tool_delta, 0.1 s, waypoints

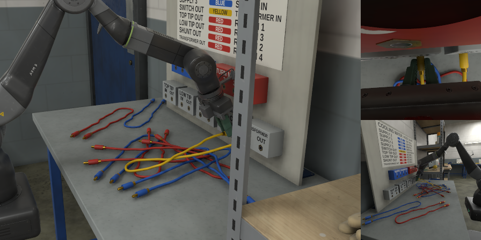R 141 411 1143, 39 90 20, 46 0 -89, 13. Base. Camera 498, 0 31 95, 100 -1 0

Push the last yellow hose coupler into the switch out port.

R499500500500500501516 B500500500
